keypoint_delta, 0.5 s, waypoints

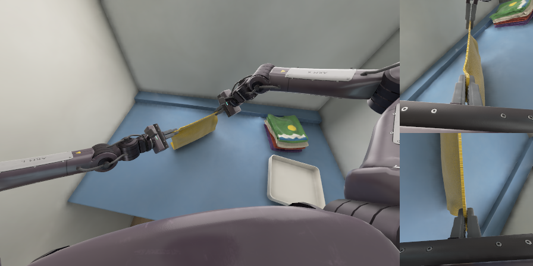R 89 487 490, -45 85 27, -46 -48 75, 3. L -115 491 368, 66 38 65, 46 48 -75, 3. Base. Camera 689, 0 81 59, 100 0 0

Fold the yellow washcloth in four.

R528543460502503498498498505 L528539458495511499490506506 B500500500
